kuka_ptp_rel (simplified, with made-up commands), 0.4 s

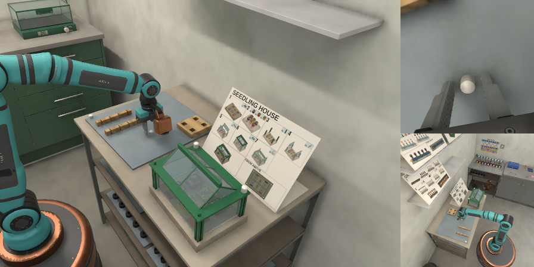R joints 14 2 112 0 66 86, 630 -143 31, 1 0 -100, 98 -19 1, 36. Base. Camera -60 -1062 865, 60 54 -60, 69 -72 4

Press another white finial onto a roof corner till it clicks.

PTP_REL {A1 0.01, A2 0.06, A3 0.10, A4 0.00, A5 -0.17, A6 -0.01}
